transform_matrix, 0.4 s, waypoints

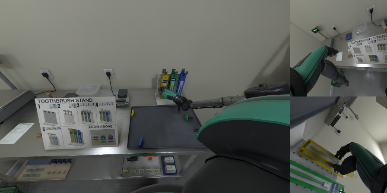R 536 -501 168, 87 -48 5, 48 87 0, 21, tips 15 28 124, 24 64 126, 7 64 125, -10 43 56, -22 42 51. L 459 292 485, 0 1 -100, -100 0 0, 96, tips 15 12 123, 21 -106 124, 4 -106 125, -13 -107 122, -28 -104 102. Base. Head -31 39. Camera 75 -45 603, 66 -41 -63, -52 -85 0
right matrix: 0.045 0.484 0.874 0.536 -0.027 0.875 -0.483 -0.501 -0.999 -0.001 0.052 0.168; gripper: 0.021; thumb: 0.015 0.028 0.124; index: 0.024 0.064 0.126; middle: 0.007 0.064 0.125; ring: -0.010 0.043 0.056; little: -0.022 0.042 0.051
left matrix: 0.002 -1.000 0.000 0.459 -1.000 -0.002 0.005 0.292 -0.005 0.000 -1.000 0.485; gripper: 0.096; thumb: 0.015 0.012 0.123; index: 0.021 -0.106 0.124; middle: 0.004 -0.106 0.125; ring: -0.013 -0.107 0.122; little: -0.028 -0.104 0.102
base: 0.000 0.000 0.000
head: -0.548 0.680

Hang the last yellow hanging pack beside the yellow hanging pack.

right matrix: 0.045 0.484 0.874 0.559 -0.027 0.875 -0.483 -0.514 -0.999 -0.002 0.052 0.166; gripper: 0.007; thumb: 0.017 0.043 0.120; index: 0.023 0.057 0.124; middle: 0.006 0.058 0.123; ring: -0.011 0.043 0.056
left matrix: 0.001 -1.000 0.000 0.459 -1.000 -0.001 0.000 0.291 0.000 0.000 -1.000 0.485
base: 0.000 0.000 0.001
